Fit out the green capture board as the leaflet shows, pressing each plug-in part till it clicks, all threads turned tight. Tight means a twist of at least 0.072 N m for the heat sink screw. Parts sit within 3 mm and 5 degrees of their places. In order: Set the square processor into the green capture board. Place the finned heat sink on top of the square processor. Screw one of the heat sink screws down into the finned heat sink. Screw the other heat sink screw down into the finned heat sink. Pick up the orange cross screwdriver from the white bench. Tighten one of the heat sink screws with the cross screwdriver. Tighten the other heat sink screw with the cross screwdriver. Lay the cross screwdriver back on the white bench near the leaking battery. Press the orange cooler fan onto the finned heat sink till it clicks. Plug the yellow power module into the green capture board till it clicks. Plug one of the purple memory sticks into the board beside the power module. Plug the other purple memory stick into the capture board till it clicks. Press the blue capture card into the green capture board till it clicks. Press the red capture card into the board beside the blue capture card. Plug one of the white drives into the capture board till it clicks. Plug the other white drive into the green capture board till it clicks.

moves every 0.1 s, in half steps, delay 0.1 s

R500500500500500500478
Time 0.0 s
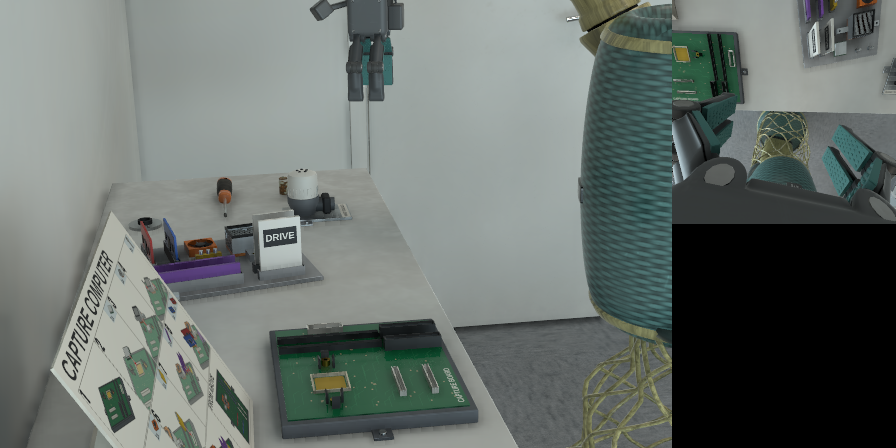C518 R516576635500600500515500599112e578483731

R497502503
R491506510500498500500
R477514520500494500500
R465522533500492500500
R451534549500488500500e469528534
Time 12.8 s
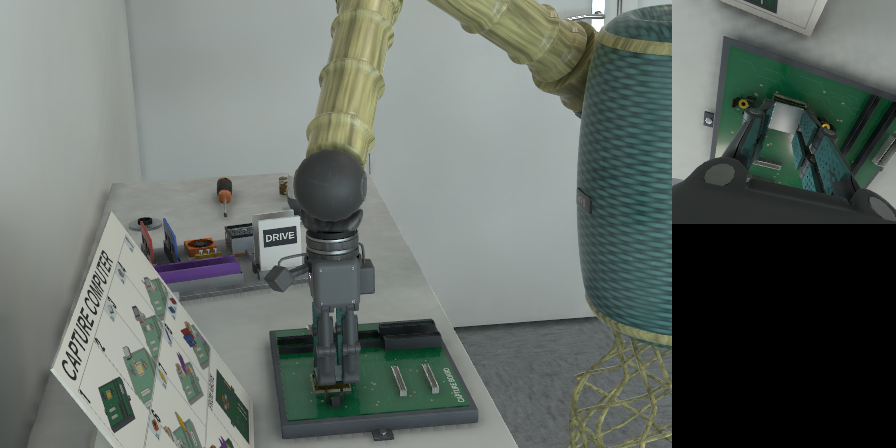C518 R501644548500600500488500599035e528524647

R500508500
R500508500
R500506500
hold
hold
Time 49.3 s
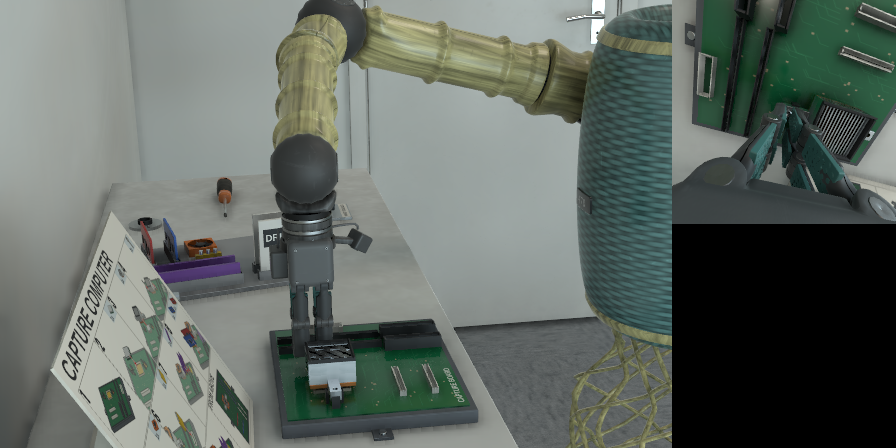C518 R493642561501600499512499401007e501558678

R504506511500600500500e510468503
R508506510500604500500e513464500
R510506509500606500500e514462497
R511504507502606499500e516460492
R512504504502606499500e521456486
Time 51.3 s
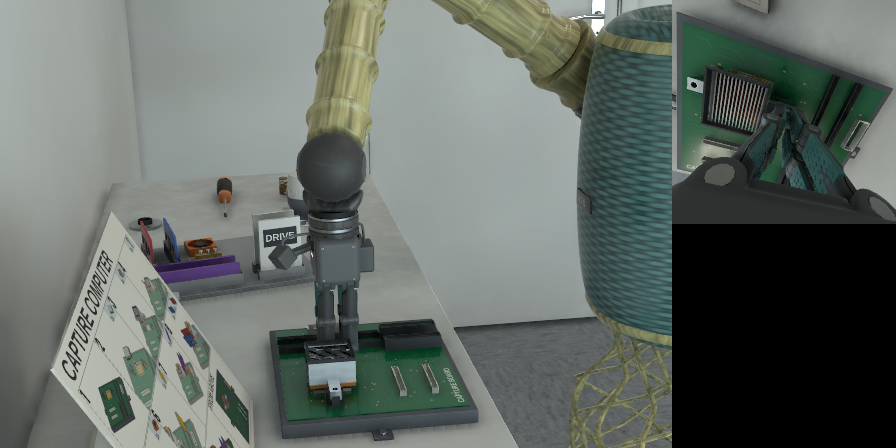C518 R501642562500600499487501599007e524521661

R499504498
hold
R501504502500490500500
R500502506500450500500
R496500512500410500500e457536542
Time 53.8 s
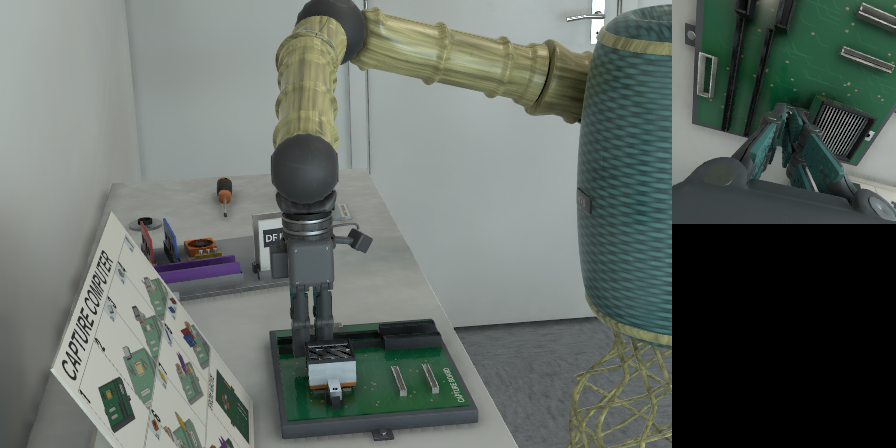C518 R493642561501600499512499401008e501558678

R502506506500562500500e505482502
R503506509500592500500
R506506511500604500500e511466501
R508506510500606500500e511466502
R511504509500606500500e516460497
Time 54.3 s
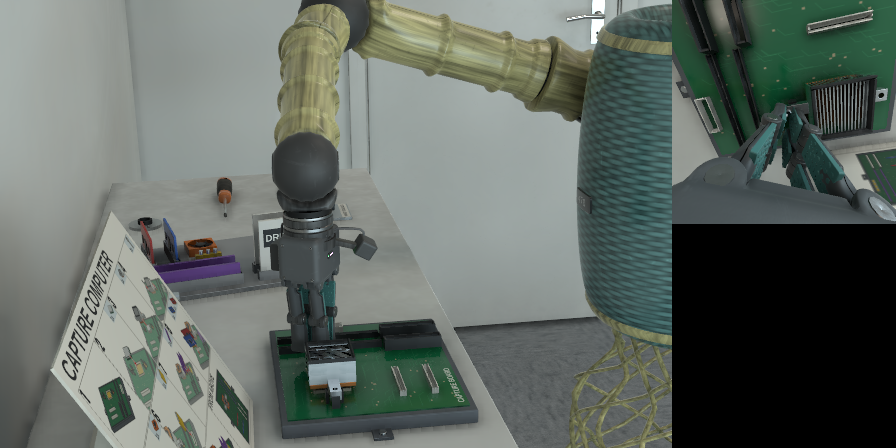C518 R493642563501600499464499407008e502553679

R513504506502606499500e518458492
R514504504502606499500e521458486
R515504501501604497500e523456481
R516504499499606498500e526454478
R515504495500608500500e531450472
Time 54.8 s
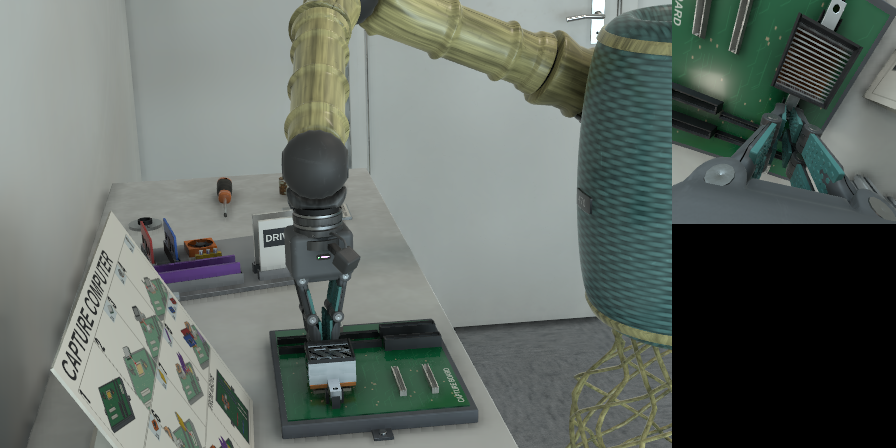C518 R496642566501600499403500477008e507542677

R514504493502610499500e533452467
R513504489502610499500e538452462
R513504487502610499500e542450456
R509504484502612499500e546450450
R507504483502614499500e549454447
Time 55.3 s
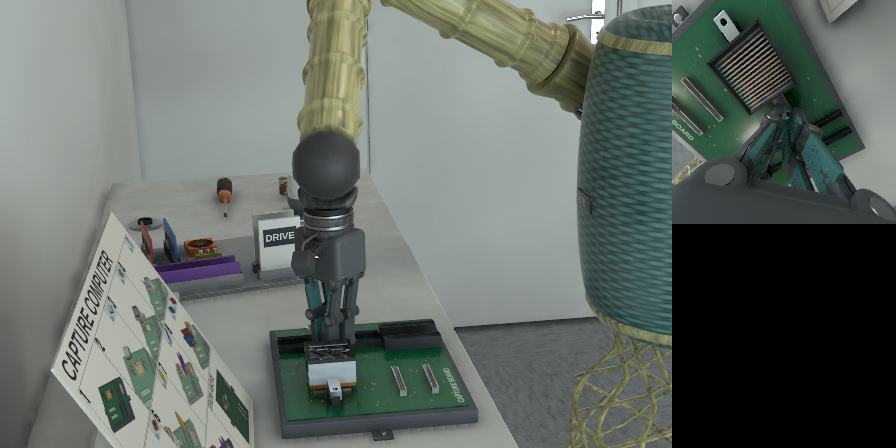C518 R500642564501600499436502577007e516528670

R504504486500582500500e537470460
R502504493501536502500e517488481
hold
hold
R499504498500502500510
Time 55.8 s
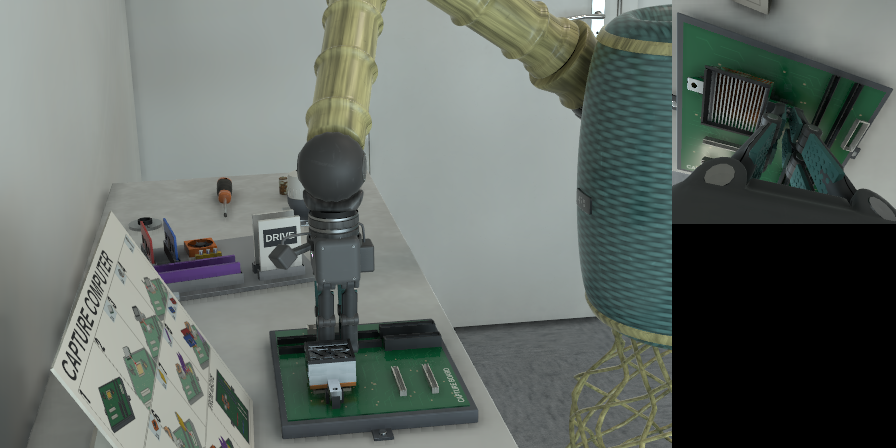C518 R501642562500600499488501599007e523522662

R499504498500502500507
R499504498
hold
R500504500502500499500
R499502504502466499500
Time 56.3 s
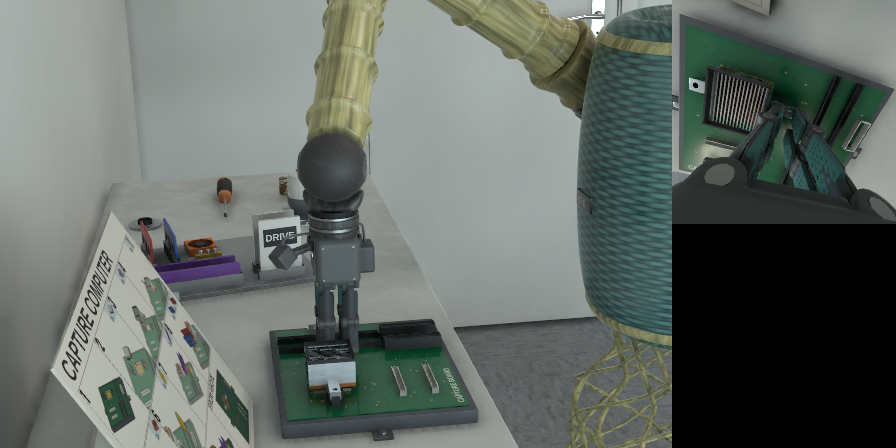C518 R501642562500600499488501599014e523522662

R498500511500422500500
R494498515500398500500e453542548
R490500514500392500500e451552547
R488502508500392500500e458552538
R487502506500392500500e464550531
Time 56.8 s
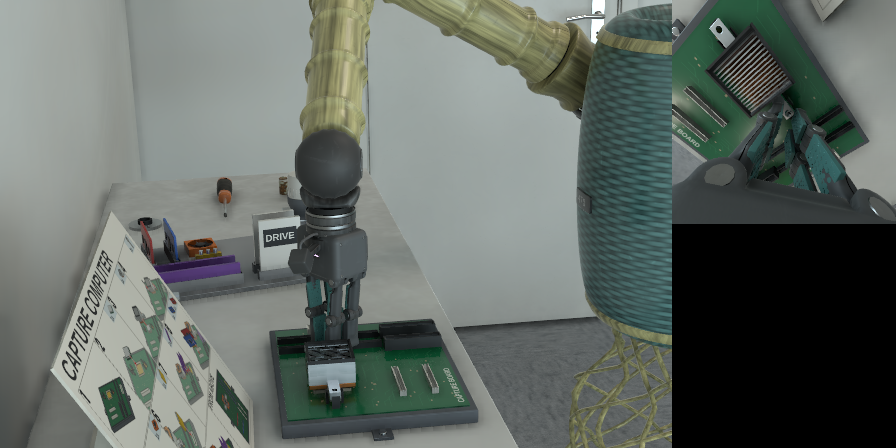C518 R500641564500600499427501568015e515530671

R487500505500392500500e467550526
R485500501501396502500e471548521
R487500498501398502500e475546515
R488500496501396502500e479544512
R489500493500396500500e479546507
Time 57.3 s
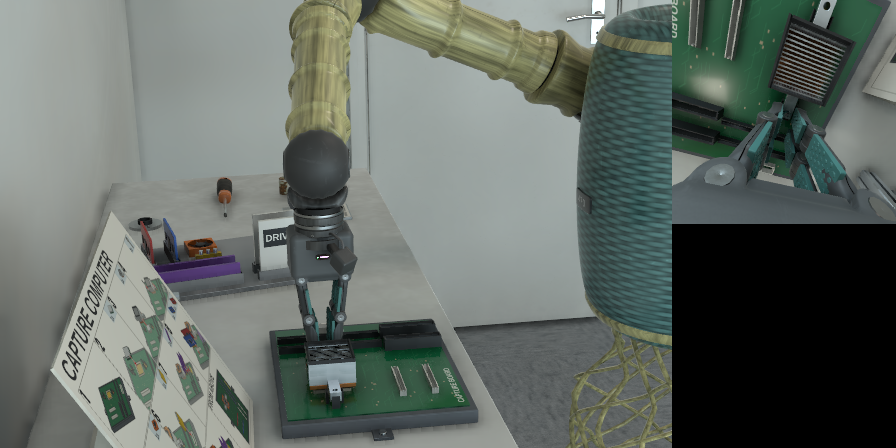C518 R496641565500600499403500475015e506543678

R490502491500398500500e482542504
R492502488500398500500e485538501
R494500487501398502500e487538500
R497502486501398502500e489538493
R500502487500404500500e492532494
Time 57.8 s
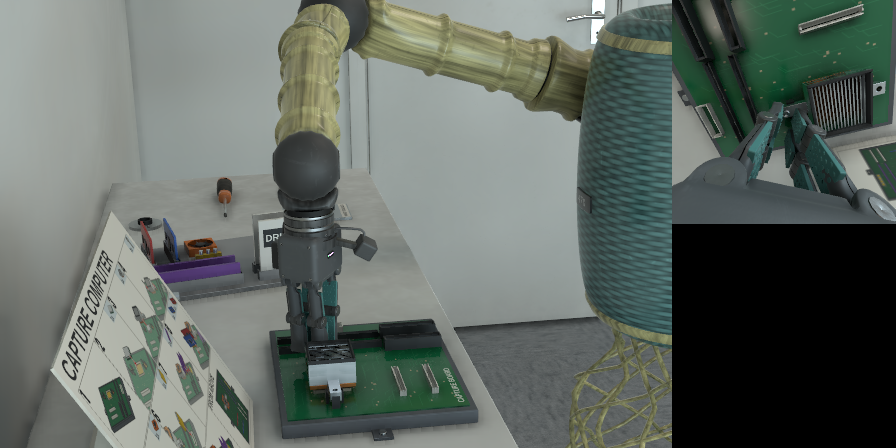C518 R493641563501600499466499406015e502554679

R502504493500440500500e495520498
R501506497500478500485
hold
hold
hold
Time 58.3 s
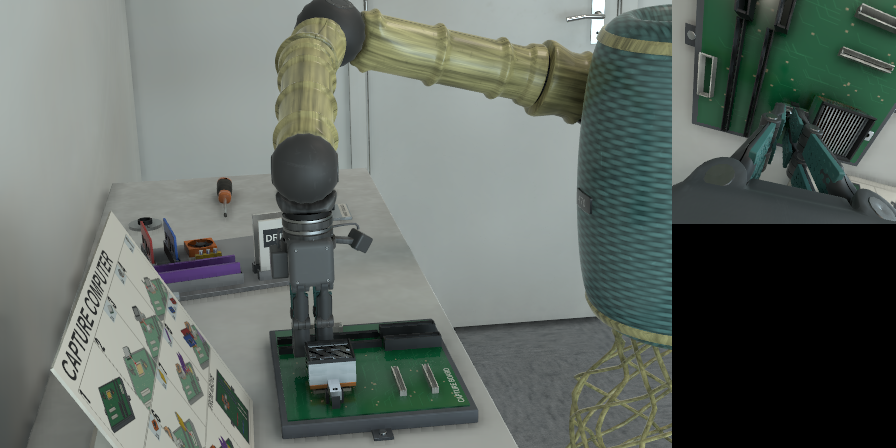C518 R493642561501600499513499401008e500559678

R501506497500510500500
R501506504500546500500
R503506508500584500500e508474504
R504506511500600500500e508472504
R508506510500604500500e511464501
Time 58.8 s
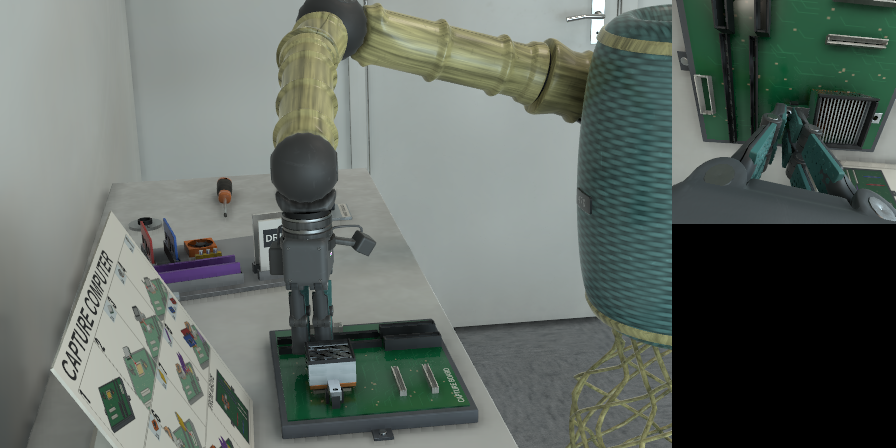C518 R493642563501600499481499402007e501556679

R510506509500606500500e514460497
R511506507500606500500e517460494
R512506504502604499500e519460489
R513504502502604499500e520458485
R515506499500606500500e523456481
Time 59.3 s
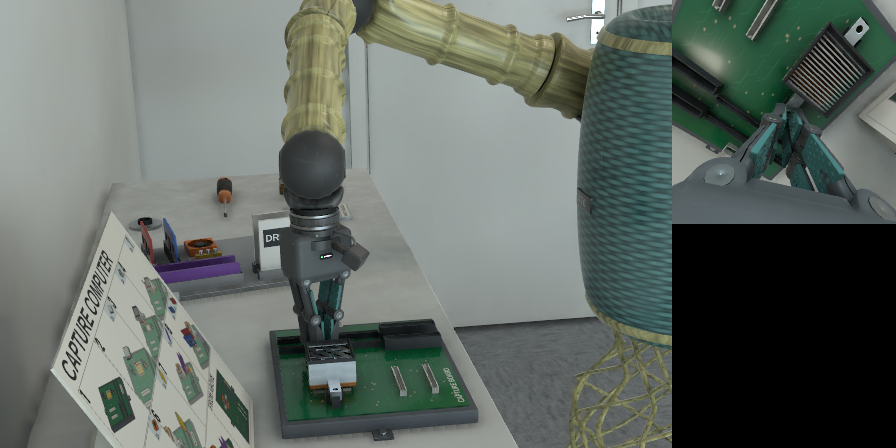C518 R496642565500600499408500460007e505546679

R516504497500608500500e528452476
R515504495499610498500e531452472
R514504491499610498500e533452467
R513504487499610498500e538454462
R510504486499610498500e541454458
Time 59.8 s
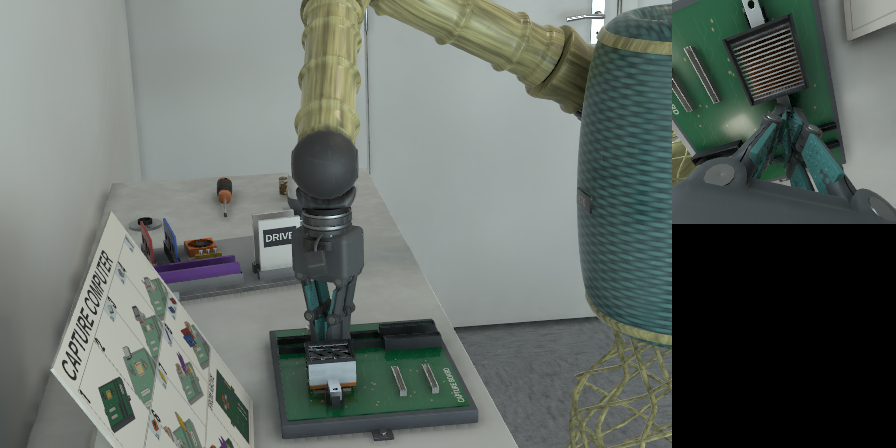C518 R499642565500600499417501556007e513533673

R509504484499612498500e543456453
R506504485500598500500e539464459
R503504490500554500500e521482476
R501504496
hold
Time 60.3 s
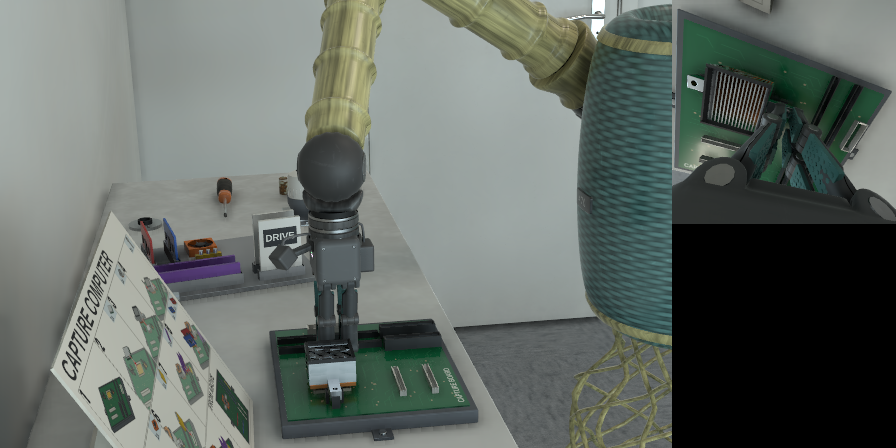C518 R501642562500600500487500599007e522523663

hold
R501504497499502498510
R501504497497502499507
hold
R500504500500502500500
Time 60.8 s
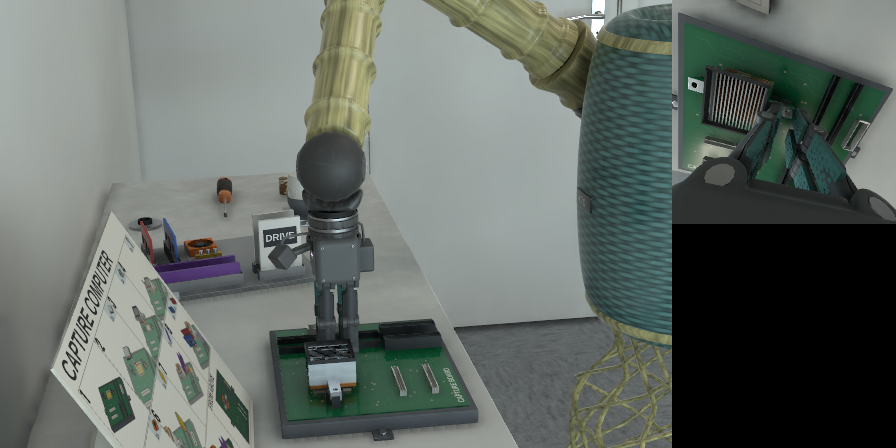C518 R501642562500600499487501599016e522522663

R499504503502484499500
R496500508502440499500
R496498512500404500500e459540542
R493500515500392500500e452550546
R489500512500392500500e457552540
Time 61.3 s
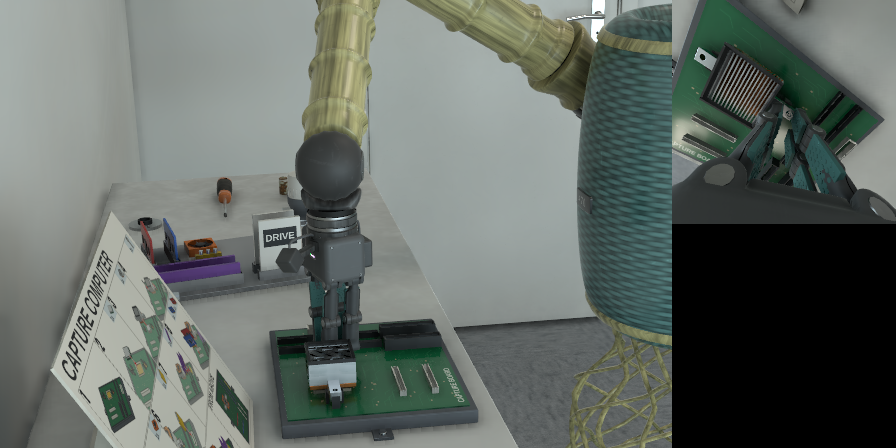C518 R501641563501600499449501586014e518527668

R487500506500394500500e463550534
R487500505501394502500e467550528
R486500503501394502500e472548522
R487502500500396500500e474546517
R486500496500396500500e477544514
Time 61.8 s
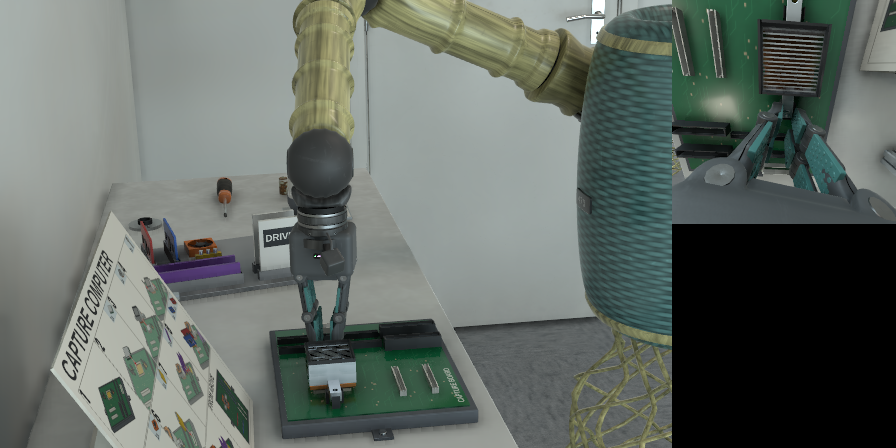C518 R497641565500600499400500502014e508541677

R487500494500396500500e480542509
R490502491500398500500e482544504
R492500488501398502500e486540503
R494502489501398502500e488536502
R495502487500396500500e489536498
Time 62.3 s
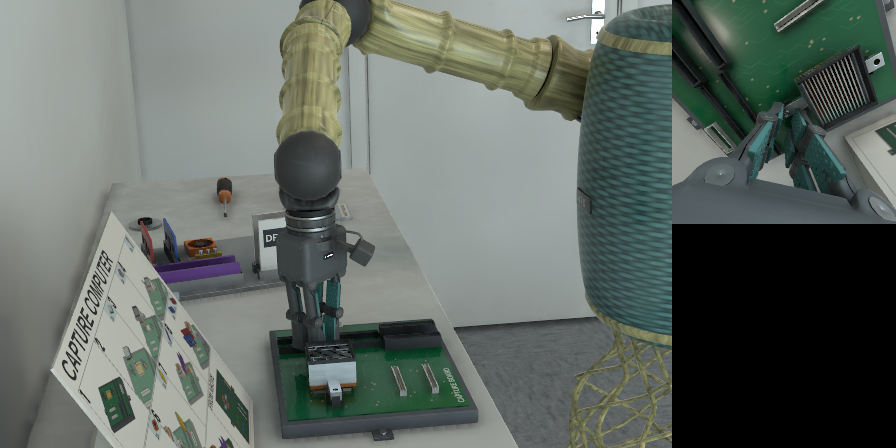C518 R494641564501600499442500418014e502552679

R497502486500398500500e490534495
R501504489500424500500e494524496
R502506495500466500486e497512499
hold
R502506499500500500500
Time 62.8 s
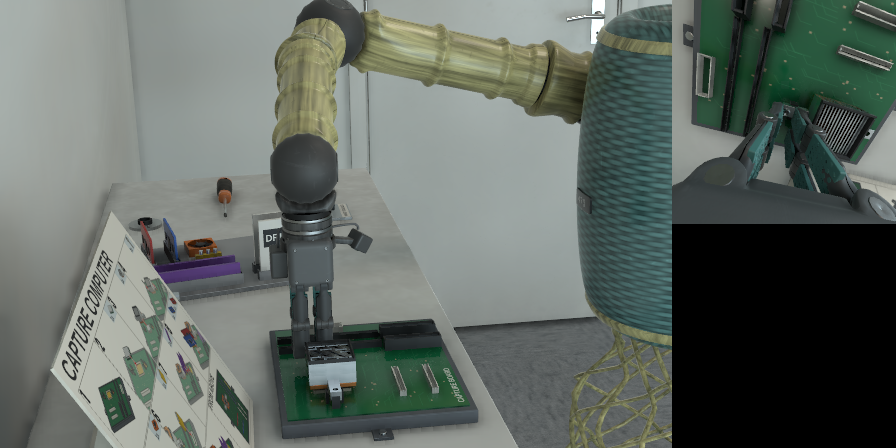C518 R493641561501600499512499401012e500560678

hold
hold
R503506501498528501500
R503506508498570501500e505480507
R504506511500598500500e508472504
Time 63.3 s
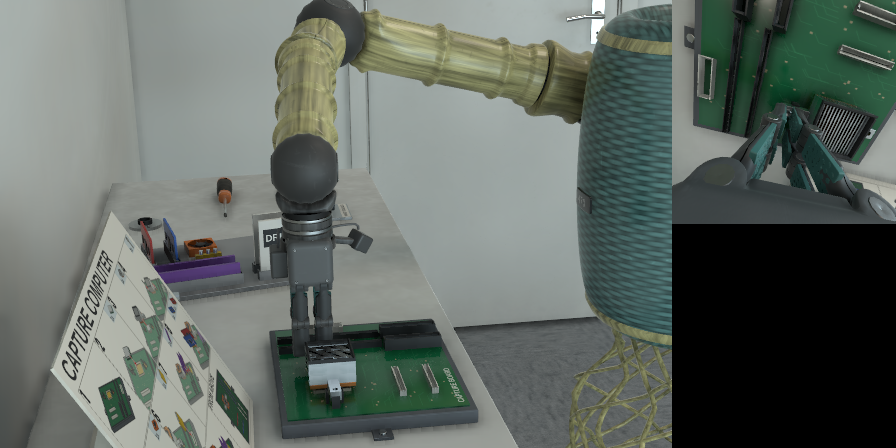C518 R493642561501600500510499401007e501559679

R506506511500604500500e511466501
R510506509500606500500e512464498
R511504507502606499500e515462495
R512504504499604498500e516460492
R514504504499606498500e519458489
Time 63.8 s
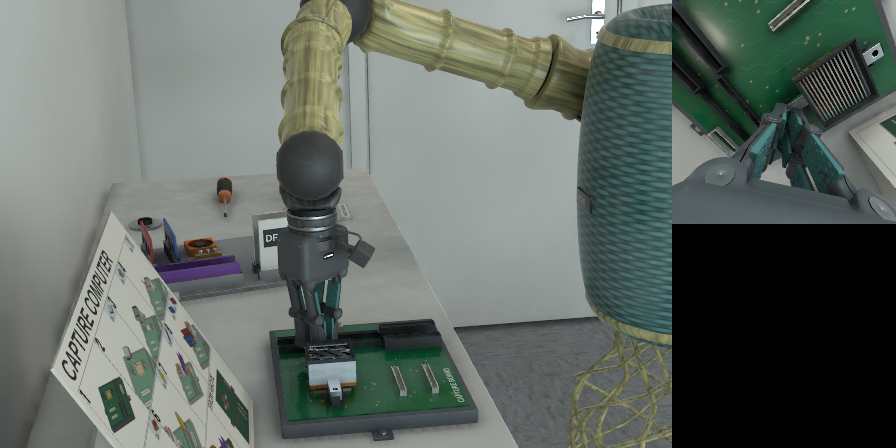C518 R495642565500600499422500437007e503550680

R515504499500606500500e522456484
R516504497502606499500e524456479
R515504495499608498500e529452473
R514504491499610498500e532452470
R513504489500610500500e534454465
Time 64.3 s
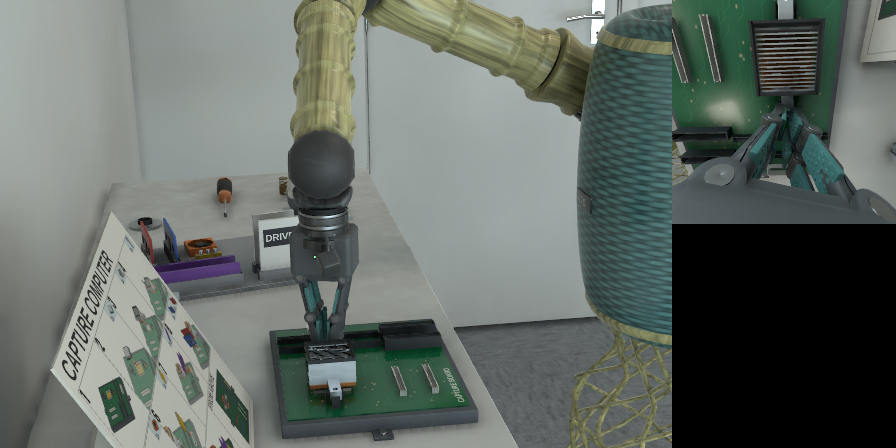C518 R498642566500600499405501530007e509537676

R512504485500610500500e539452459
R509504484500612500500e543452453
R507504483500608500500e545456453
R502504487500572500500
R500504494500530500500
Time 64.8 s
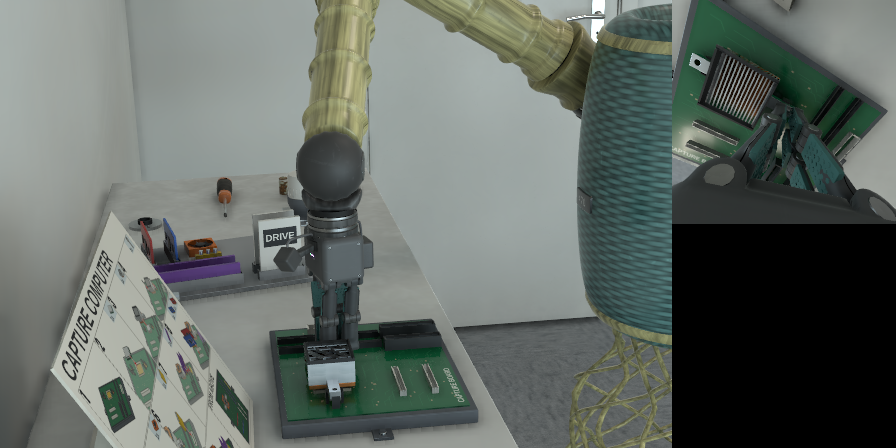C518 R501642563501600499475501597007e520525666

hold
hold
R499504498500500500510
R499504498500500500507
hold
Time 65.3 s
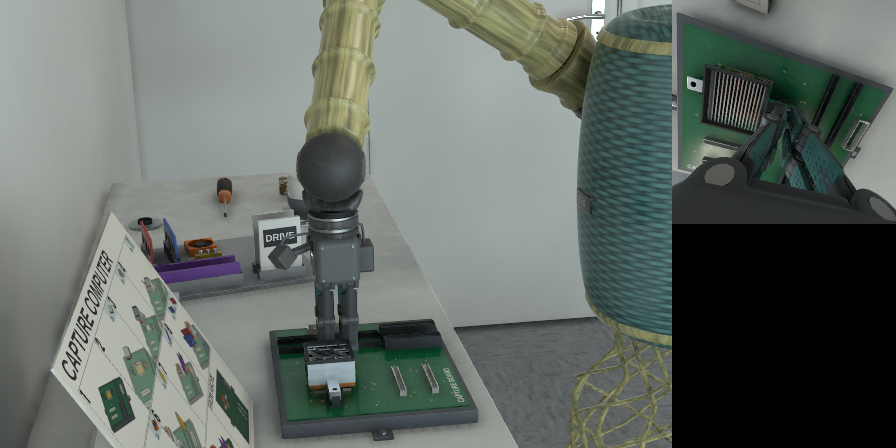C518 R501642562501600499488501599008e521523664

R499504498
R500504500500496500500
R499502504500458500500
R496498512500414500500e464536536
R493498515500396500500e454548545
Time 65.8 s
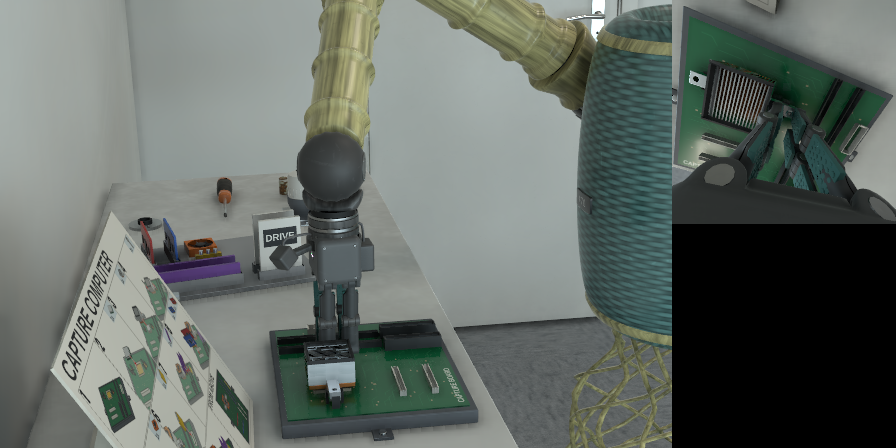C518 R501642562500600499474501597014e520524665

R489500512500392500500e457550540
R490500508501392502500e462550532
R489500504501392502500e467548528
R485500505500394500500e471548525
R485500501500396500500e473546520
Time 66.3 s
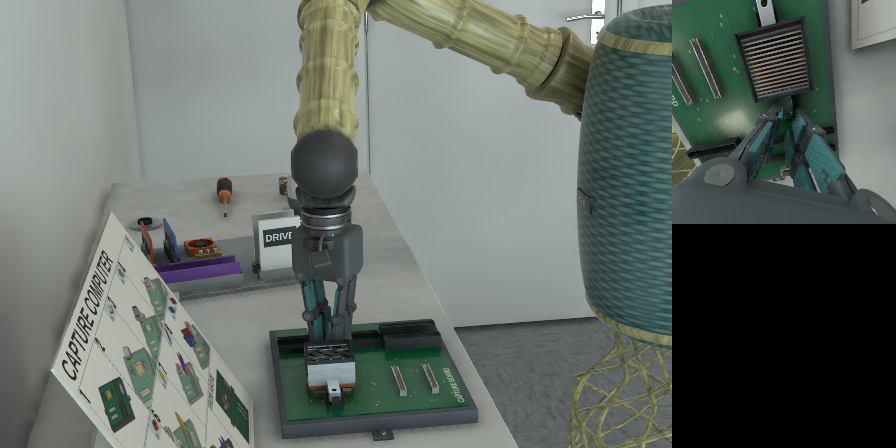C518 R499641565500600499404501529014e509538676

R487502498501398502500e477544514
R490502495501398502500e480544509
R491500493500396500500e481546507
R489500491500396500500e484540503
R490502489500398500500e489534498
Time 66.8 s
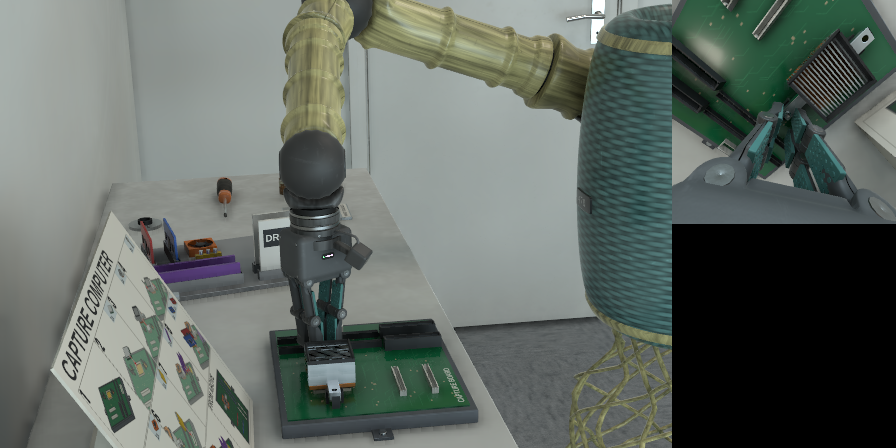C518 R495641565500600499417500445014e503550680

R495500487500398500500e490534495
R499500485501398502500e490536495
R500504487501410502500e492532494
R499504492500448500500
R501506497500484500486
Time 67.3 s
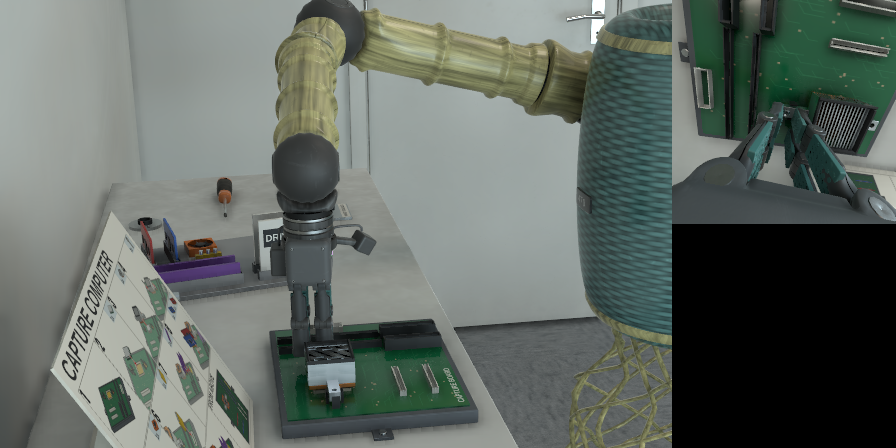C518 R493641561500600499505499400014e500560678

hold
hold
hold
R502504499498514501500
R501504504498552501500
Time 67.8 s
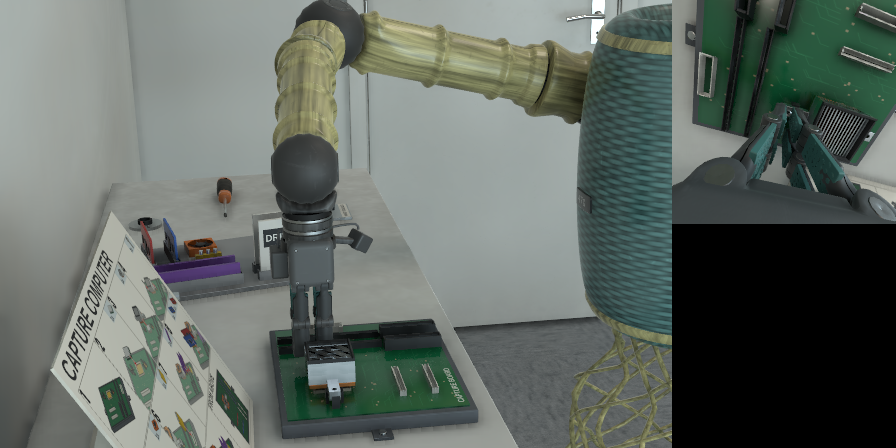C518 R493642561501600500512500401007e500560678

R503504509500588500500e508474504
R506504511500604500500e508472504
R508504510500606500500e511466501
R510504509499606498500e514462497
R513504506499606498500e515462495
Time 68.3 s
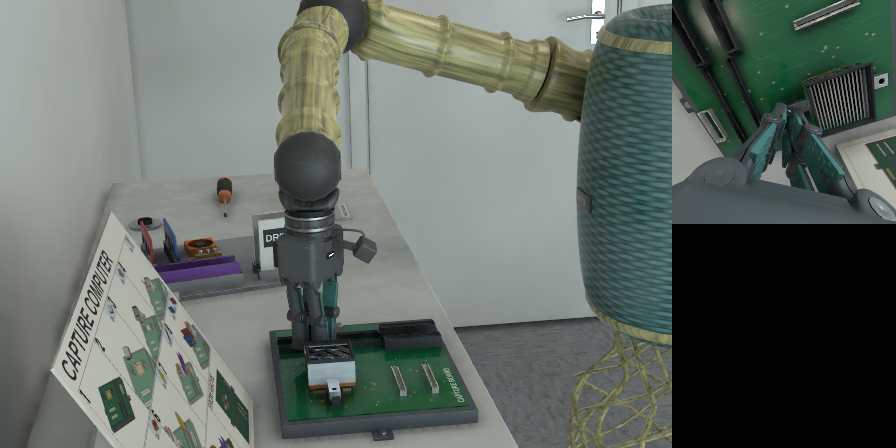C518 R494642564500600499442499419007e502553680

R514504504500604500500e518460490
R515504501502604499500e520458485
R516504499501606497500e521458482
R515504495499606498500e526454476
R514504493500606500500e529454473
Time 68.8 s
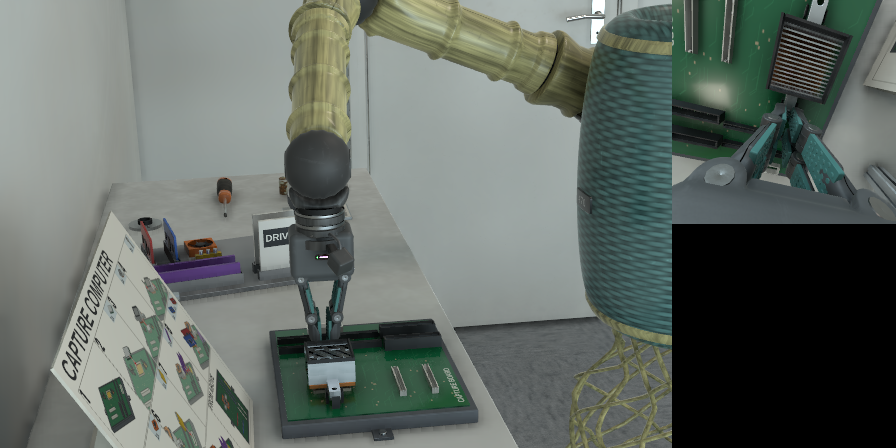C518 R497642566500600499400500502007e507542678

R514504491500606500500e531454468
R513504487502608499500e536452462
R510504486502612499500e540452457
R509504482500614500500e545454453
R506504485500594500500e539464459
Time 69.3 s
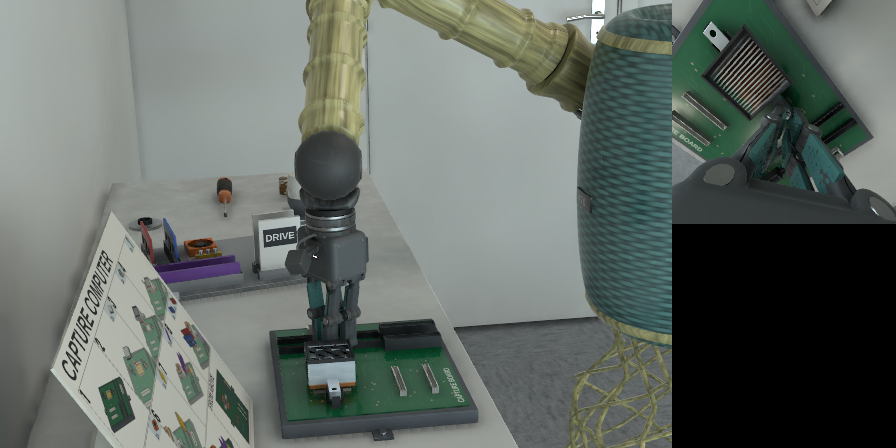C518 R501642564501600499448501585007e515529670

R501504491500550500500e521480476
hold
hold
hold
R499504498500500500510
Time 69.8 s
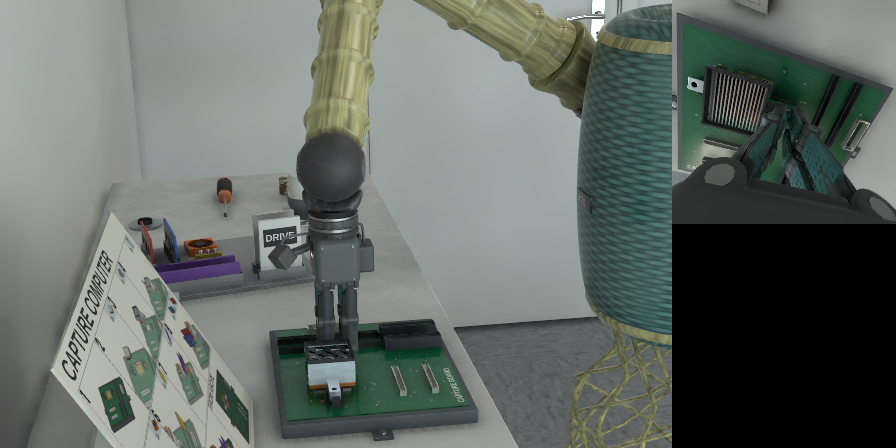C518 R501642562500600499488501599007e520524664

R499504498500500500507
R499504498
hold
R501502502500480500500
R499500509500436500500e474526528
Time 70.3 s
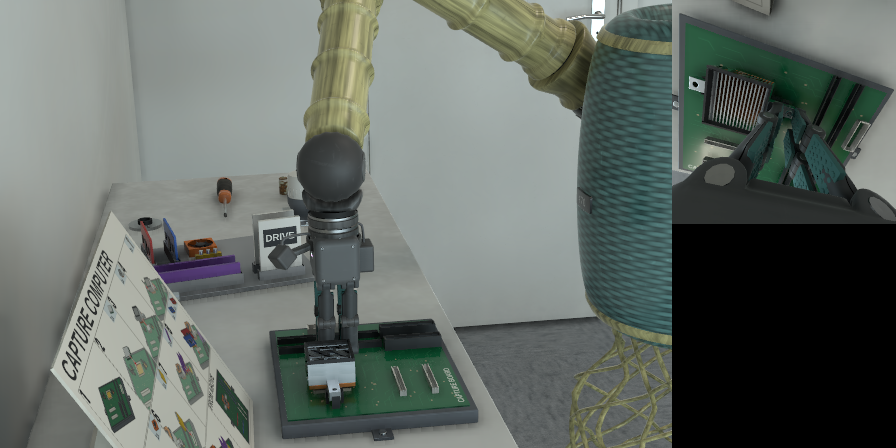C518 R501642562500600499487501599014e520524664

R494498515500402500500e459542542
R490498514500392500500e457548542
R489500510500392500500e461550535
R489502506501394502500e467548528
R487500505501398502500e471546525
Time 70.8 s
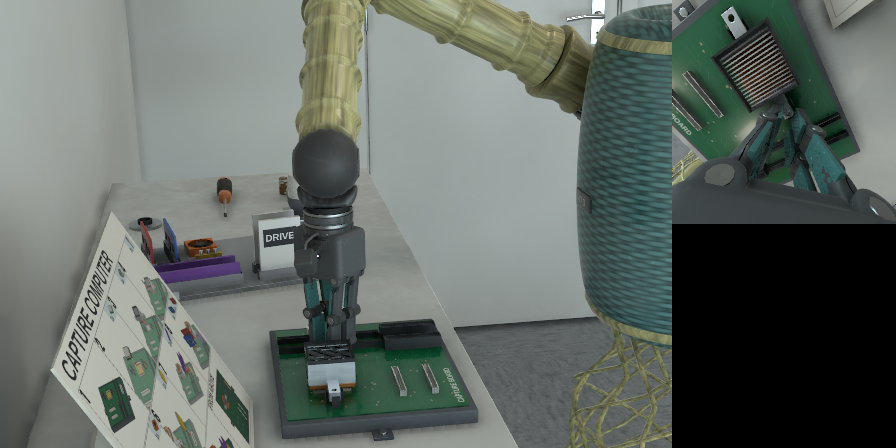C518 R500641564501600499424501565014e511535674

R488500502500398500500e473546520
R487502500500398500500e476546517
R486502496500398500500e479546512
R487500494501396502500e482542508
R489500491501396502500e484540503
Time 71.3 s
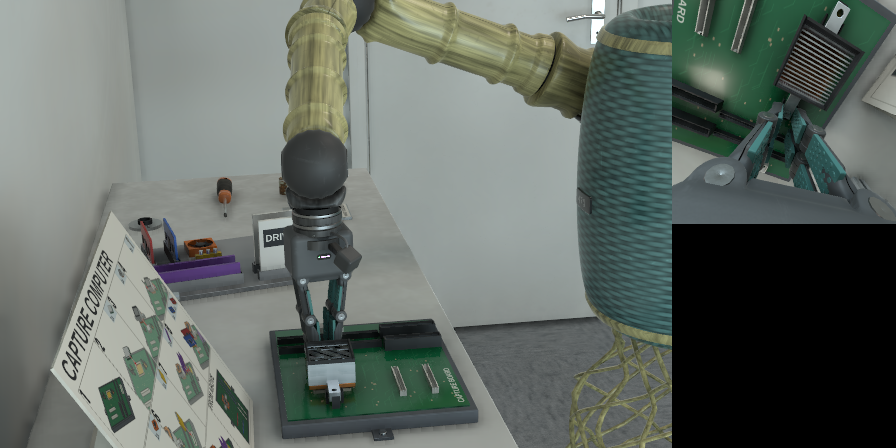C518 R496641565501600499404501473014e504547679

R492500490500398500500e487538500
R494500487500398500500e489536499
R495502487500396500500e490536495
R499502485500398500500e492532494
R501504489499424503500e494524494
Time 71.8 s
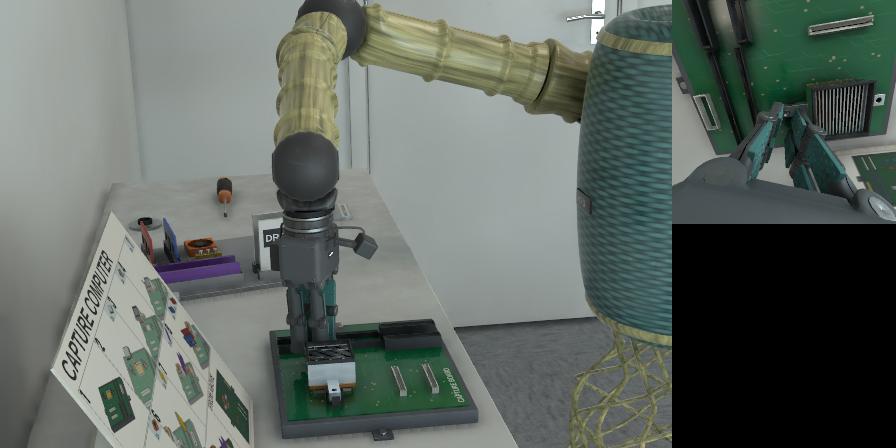C518 R493641562501600499478500402014e501558679

R501506496501466502486
R502506499500492500500
hold
hold
hold
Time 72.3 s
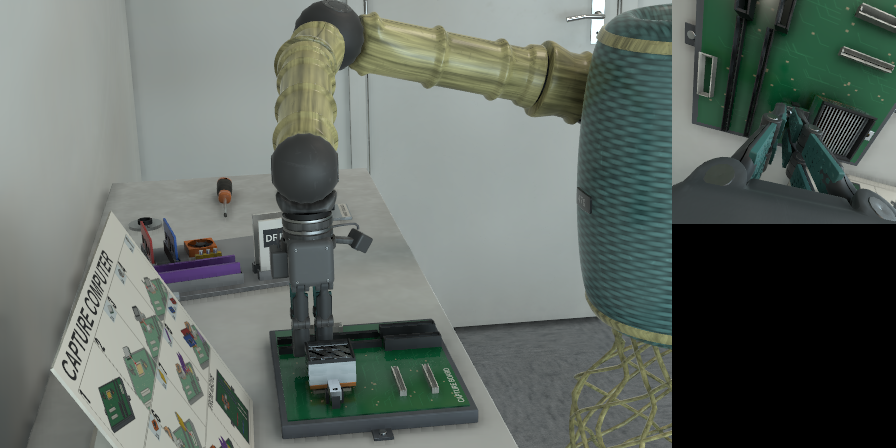C518 R493642561501600499513499401007e500561679

R503506501500528500500
R503504508500570500500e505480502
R504504511500598500500e506474506
R506504511500606500500e510468503
R510504509500606500500e512464498
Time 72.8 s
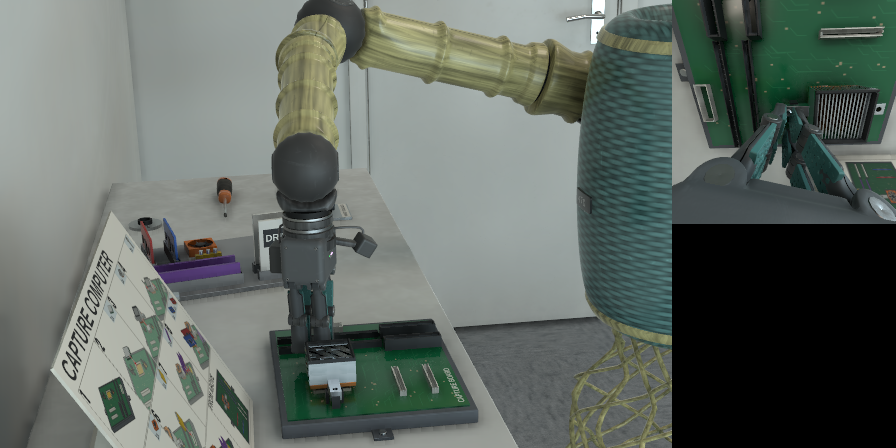C518 R493642563500600499470499405007e501557680

R511504507500604500500e514462497
R512504504500604500500e516460492
R514504504499606498500e518458490
R515504501499606498500e520456485
R516504497499606498500e523458480
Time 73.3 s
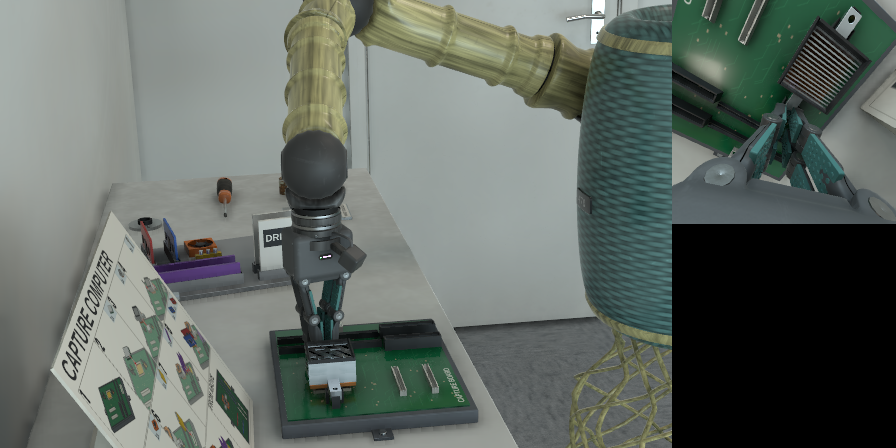C518 R496642565500600499408500462007e505546679

R515504495499606498500e526456476
R514504491499606498500e528456471
R513504489502606499500e531456466
R513504487502608499500e535456460
R509504484500612500500e538454457
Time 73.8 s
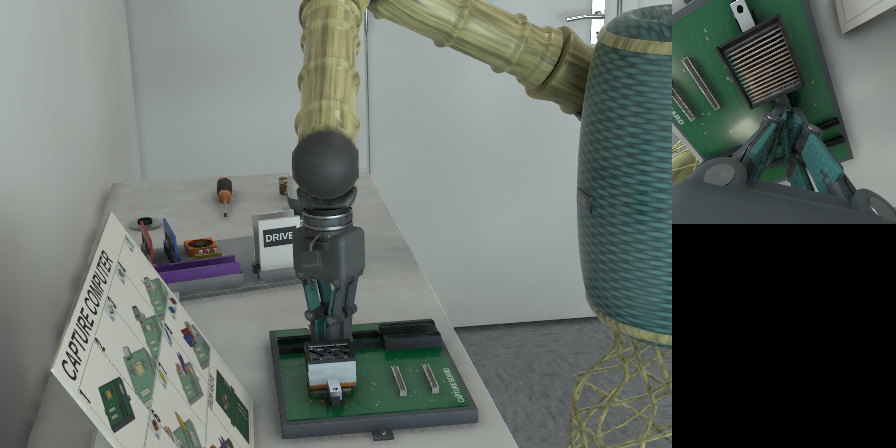C518 R500642565500600499423501564007e512534673

R507504483500612500500e543456453
R504504486500578500500e531470466
R502504493500532500500e514488485
hold
hold
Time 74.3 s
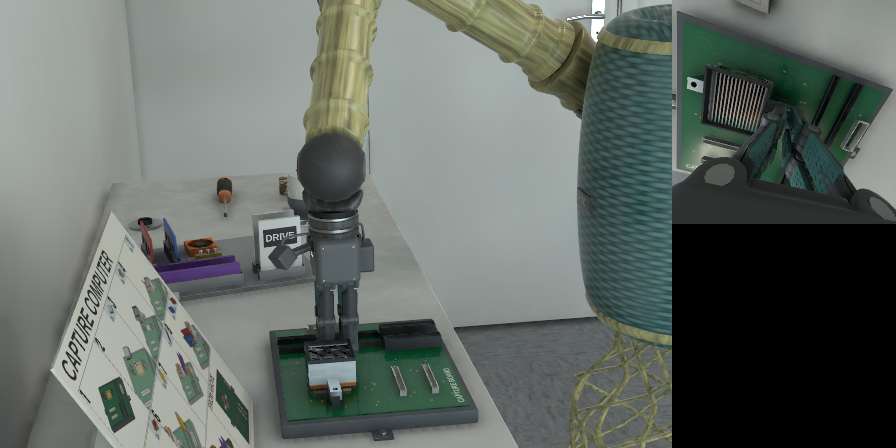C518 R501642562500600499487501599007e519525665

R499504498500502500510
R499504498500502500507
R501504497
hold
R500504500500498500500
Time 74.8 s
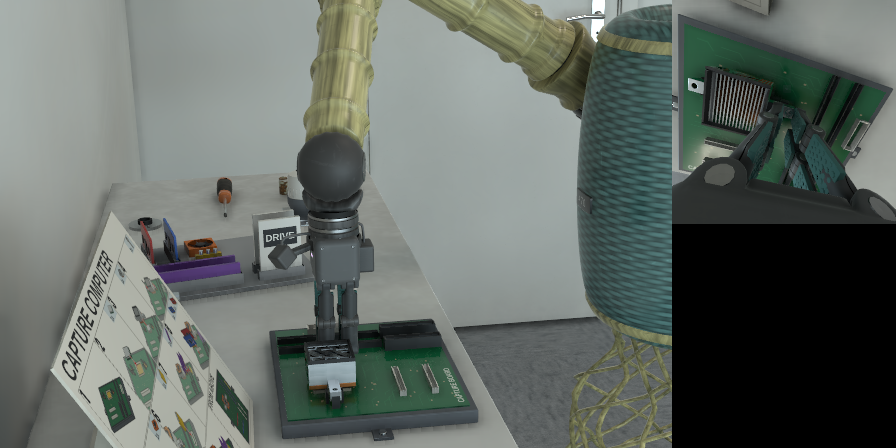C518 R501642562500600499488501599014e520525665

R499502504500462500500
R498500511500420500500e466534535
R494498515500398500500e458546544
R489498512500392500500e461550539
R488500508502392499500e465548533
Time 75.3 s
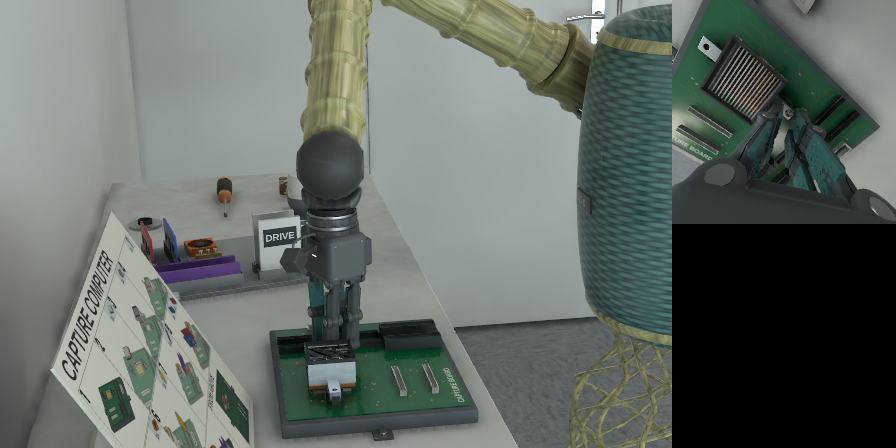C518 R500641564500600499442501581014e514531671

R489500506502394499500e467548528
R487502505500396500500e471548525
R486502503500396500500e475546519
R487500498501396502500e479544514
R489500493501394502500e482542508
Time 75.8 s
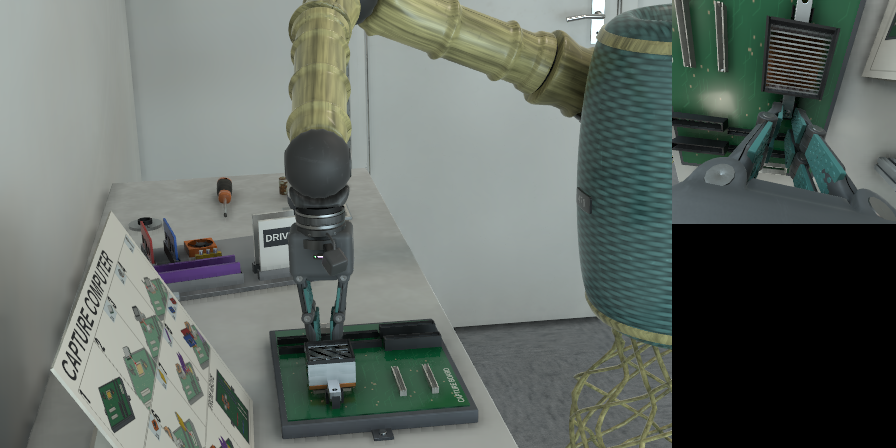C518 R497641565501600499400501494014e506544679

R489504493500402500500e483540506
R492504496500440500500e491524503
R499504498500480500486
R502506499
R502506499500500500500
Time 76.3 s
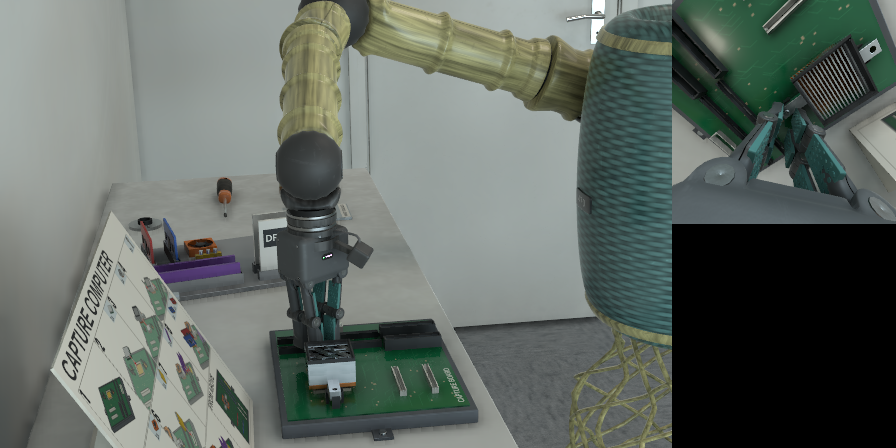C518 R494642564501600499425500433010e502552680

hold
R500504500500508500500
R505504502500546500500
R510504505500584500500e513468495
R514504504500602500500e516464490
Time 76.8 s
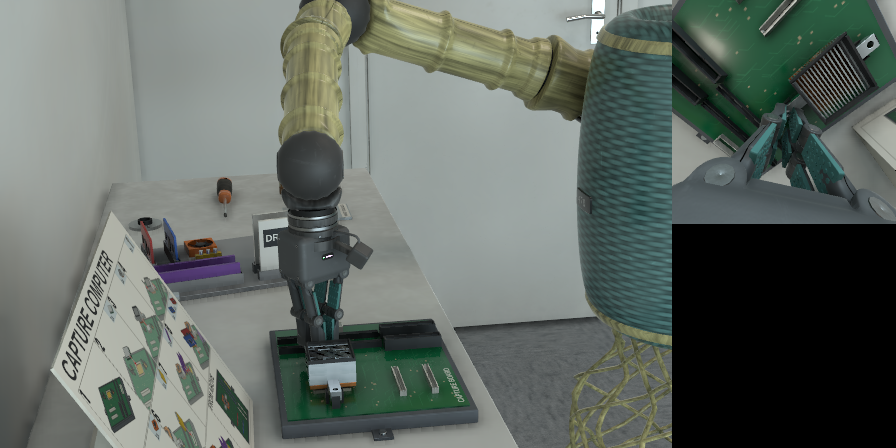C518 R495642565501600499417500444007e503550680

R515504501500606500500e520458485
R515504499502606499500e523456480
R516504497501604497500e526456476
R514504493499606498500e529454473
R514504491500608500500e533454465
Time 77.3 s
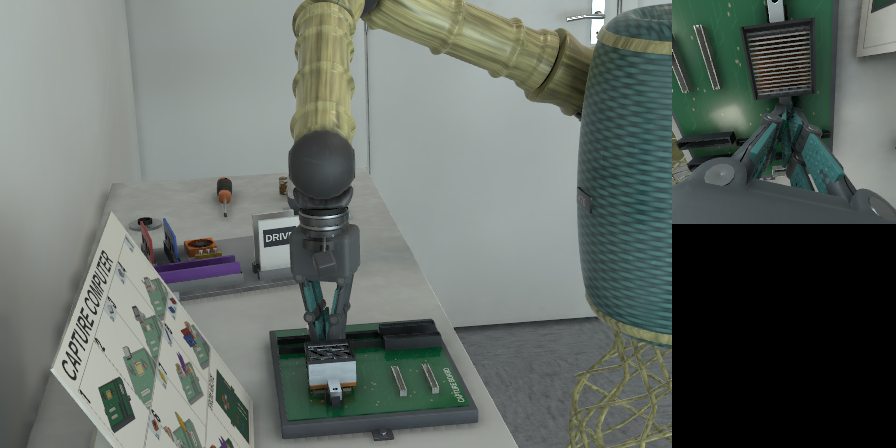C518 R498642565500600499404501528007e509539676

R513504487502608499500e536456462
R510502486501610497500e540456457
R506502487499596498500e537460460
R503504490500556500500e521478476
hold
